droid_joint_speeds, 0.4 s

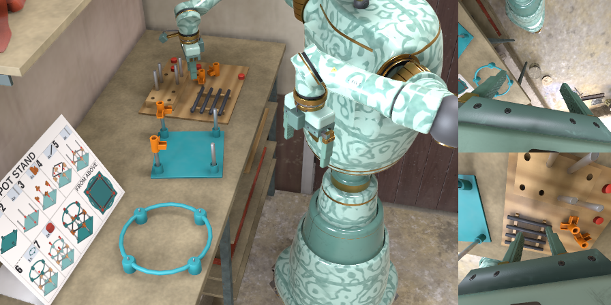R joints 85 90 -101 106 -120 84 0, 339 -503 133, 1 0 -100, -13 -99 -1, 44. L joints 147 60 -120 131 154 -107 111, 313 252 379, 0 0 -100, -23 97 0, 110. Torso joints 416. Base. Camera 807 1109 1228, -26 -71 -66, -93 37 -4

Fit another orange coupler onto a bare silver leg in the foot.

[0.10, 0.47, -0.34, -0.12, 0.17, -0.33, -0.31, 0.60, 0.01, 0.00, 0.00, 0.00, 0.01, -0.01, 0.00, 0.00, -0.002, 0.000, 0.000, 0.000]
